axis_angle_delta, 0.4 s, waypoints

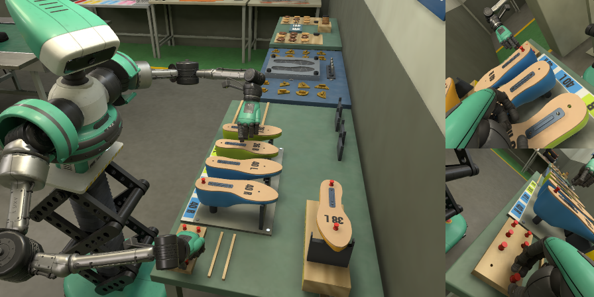R 451 -264 34, 0 8 -100, 0 100 8, 16, tips 15 31 125, 24 62 125, 6 62 126, -10 40 66, -22 39 59. L 529 196 154, -1 0 -100, 1 100 0, 13, tips 17 -27 107, 17 -66 108, 6 -43 74, -10 -40 66, -22 -39 59. Base. Camera 705 -804 802, -21 80 -56, 97 23 -3

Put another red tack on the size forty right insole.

right position: -0.1 0.0 0.0; gripper: 0.4; thumb: 0.0 0.6 0.0; index: 0.0 -0.5 0.0; middle: 0.0 -0.7 0.0; ring: 0.0 0.0 -0.1; little: 0.0 0.0 0.0
left position: 0.0 0.0 0.0; gripper: 1.3; thumb: 0.0 0.0 0.0; index: 0.0 0.0 0.0; middle: 0.0 0.0 0.0; ring: 0.0 0.0 0.0; little: 0.1 -0.1 0.0
base: 0.0 0.0 0.0
